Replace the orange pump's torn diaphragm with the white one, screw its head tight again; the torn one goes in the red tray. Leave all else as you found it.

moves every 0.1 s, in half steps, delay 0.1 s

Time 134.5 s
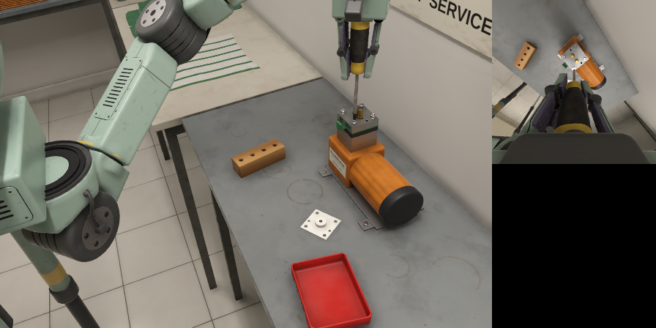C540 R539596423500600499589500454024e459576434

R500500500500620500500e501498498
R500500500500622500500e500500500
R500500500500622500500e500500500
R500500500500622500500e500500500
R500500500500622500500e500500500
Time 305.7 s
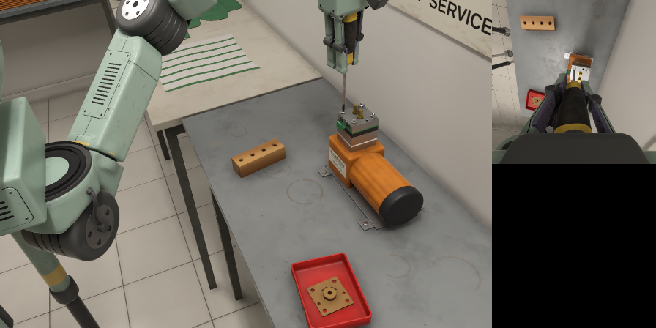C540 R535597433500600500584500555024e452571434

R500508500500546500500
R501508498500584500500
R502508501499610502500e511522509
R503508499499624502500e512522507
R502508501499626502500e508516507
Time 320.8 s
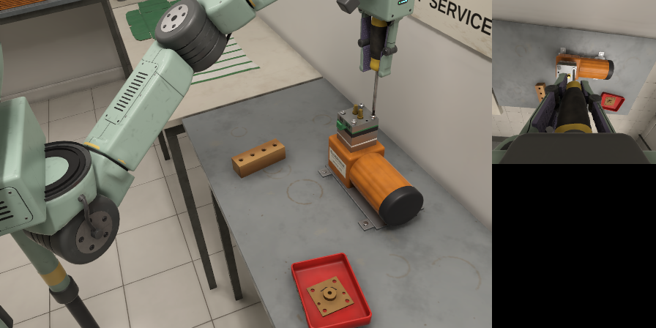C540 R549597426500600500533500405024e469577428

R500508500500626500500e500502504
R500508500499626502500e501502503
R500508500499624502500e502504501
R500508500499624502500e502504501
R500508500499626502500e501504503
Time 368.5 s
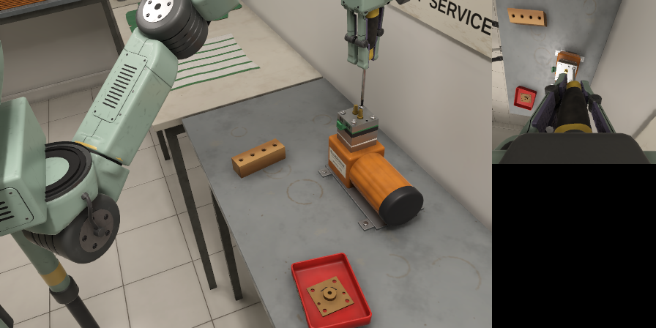C540 R545598436501600500582500558024e462570428

hold
hold
hold
R500508500499514502500
R500508500500530500500
R500508500499554502500
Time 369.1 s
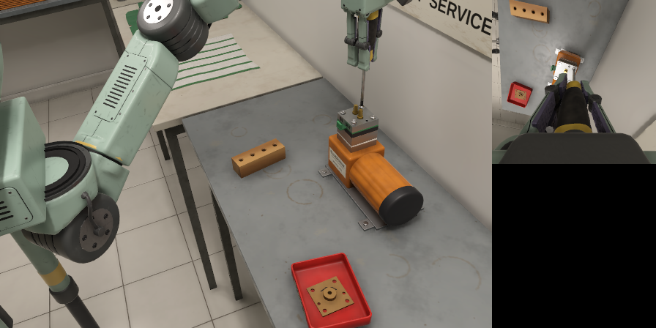C540 R545598436501600500580499561024e462572429

R502508501499574502500
R502508501499584502500e505510503
R502508501499586502500e503508502
R502508501499588502500e505510503
R502508501499586502500e507512504
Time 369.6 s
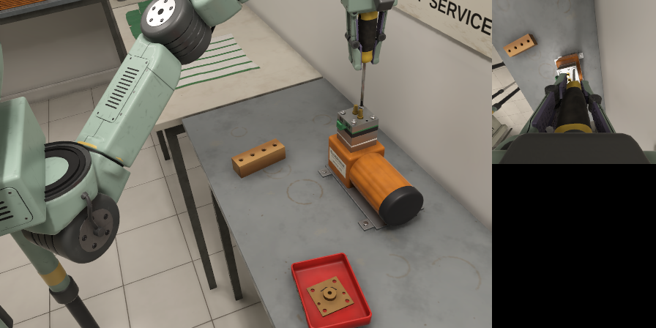C540 R545598436501600500600499503024e463574430

R500508500499586502500e504512505
R500508500500586500500e504512505
R500508500500586500500e504510505
R502508501499588502500e505512503
R502508501499586502500e508510502
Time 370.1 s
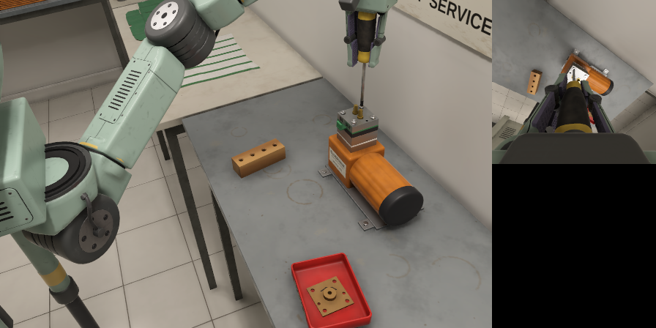C540 R545598436501600500574499433024e464576431

R500508500499586502500e503508502
R501508498500586500500e500506504
R501508498500584500500e500504504
R502508501499586502500e502502501
R502508501499586502500e502502501
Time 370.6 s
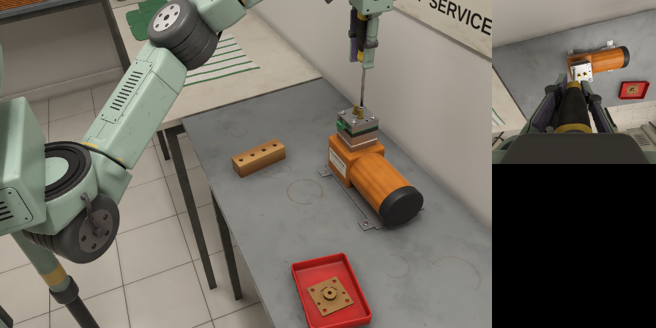C540 R545598436500600500507500400024e465577431

R502508501499588502500e502504501
R500508500500588500500e498502503
R500508500500586500500e500504504
R500508500501586503500e501504503
R502508501501584503500e502504501
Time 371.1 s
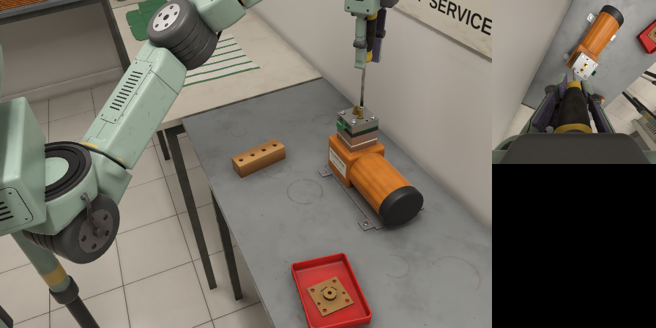C540 R545598436500600501435501424024e464578431

R502508501499582502500e502504501
R502508501499566502500e499504502
R502500501500500500500
hold
hold
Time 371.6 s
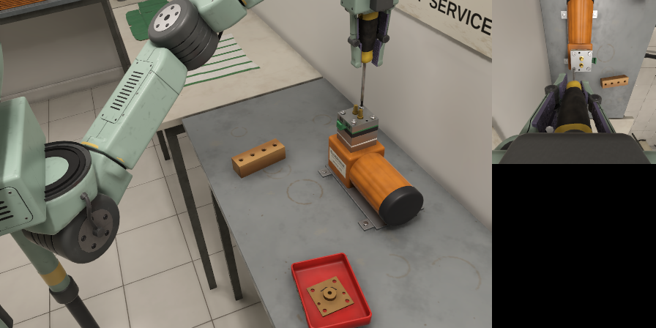C540 R545598436500600501407500462024e465578431

hold
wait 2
R500494500
R500486500500494500500e499486490
R494484499500454500500e495480490
R488486497500410500500e486482496
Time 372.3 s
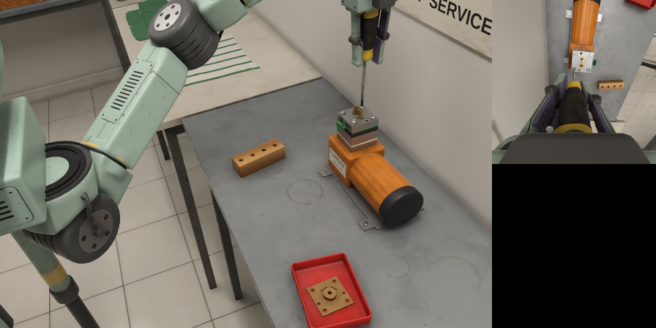C540 R545597436500600501410500456024e465576430

R482492496501390498500e476484504
R474496493500384500500e468484511
R470498491500386500500e463482510
R470500491498384499500e462480509
R474500489498384499500e467480504
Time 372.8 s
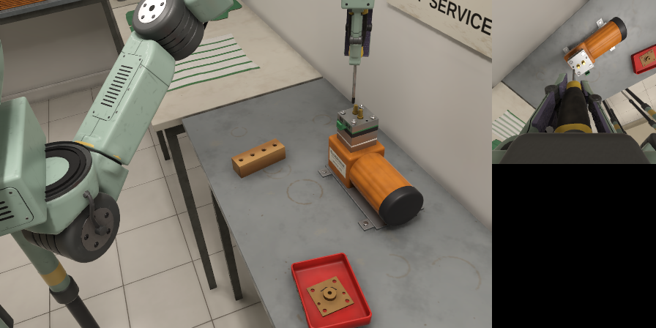C540 R540595435500600501482501402024e458572431

R482498487498384499500e477486503
R490498482500384500500e489494503
R496500479500384500500e497498501
R504500474498386499500e504500498
R509500473498384499500e509500496
